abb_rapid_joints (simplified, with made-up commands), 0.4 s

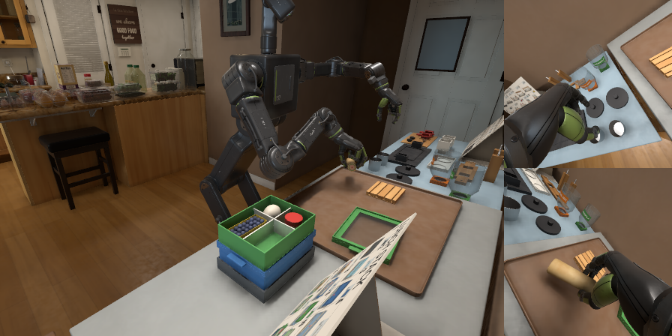R joints 39 17 -70 120 5 -91 57, 397 38 92, 14 2 -99, 93 33 14, 29, tips 15 25 124, 23 69 125, 6 69 125, -10 41 58, -21 41 52. L joints 92 81 -91 118 69 -64 42, 449 352 216, -6 -1 -100, -100 1 6, 29, tips 15 -16 124, 15 -77 125, 6 -44 74, -10 -40 66, -22 -39 60. Torso joints 454. Base. Camera 632 -1009 512, -51 76 -40, 83 56 0
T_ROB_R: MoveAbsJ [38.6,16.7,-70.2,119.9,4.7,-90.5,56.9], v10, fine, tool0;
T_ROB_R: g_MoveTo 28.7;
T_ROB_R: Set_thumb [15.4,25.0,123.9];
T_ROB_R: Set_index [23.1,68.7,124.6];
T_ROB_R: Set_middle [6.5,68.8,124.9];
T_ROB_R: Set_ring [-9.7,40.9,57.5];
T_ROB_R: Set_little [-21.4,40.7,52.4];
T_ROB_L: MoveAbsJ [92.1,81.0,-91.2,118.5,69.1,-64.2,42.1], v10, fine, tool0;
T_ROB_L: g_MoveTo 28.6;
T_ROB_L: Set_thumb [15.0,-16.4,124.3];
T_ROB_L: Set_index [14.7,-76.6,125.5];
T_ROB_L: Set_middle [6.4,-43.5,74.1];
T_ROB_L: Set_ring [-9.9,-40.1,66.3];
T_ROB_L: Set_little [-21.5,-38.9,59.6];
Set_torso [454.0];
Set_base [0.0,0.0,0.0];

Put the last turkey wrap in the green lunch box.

T_ROB_R: MoveAbsJ [39.7,21.1,-66.9,122.4,8.3,-90.7,54.6], v100, fine, tool0;
T_ROB_R: g_MoveTo 13.4;
T_ROB_R: Set_thumb [16.2,37.2,121.2];
T_ROB_R: Set_index [22.5,63.6,123.4];
T_ROB_R: Set_middle [5.7,61.7,122.9];
T_ROB_R: Set_ring [-10.2,42.6,55.6];
T_ROB_R: Set_little [-21.4,41.6,50.7];
T_ROB_L: MoveAbsJ [92.1,81.1,-91.2,118.4,69.2,-64.1,41.9], v10, fine, tool0;
T_ROB_L: g_MoveTo 28.8;
T_ROB_L: Set_thumb [14.6,-15.9,124.3];
T_ROB_L: Set_index [14.7,-76.2,125.5];
T_ROB_L: Set_middle [6.4,-43.5,74.2];
T_ROB_L: Set_little [-21.1,-38.9,59.1];
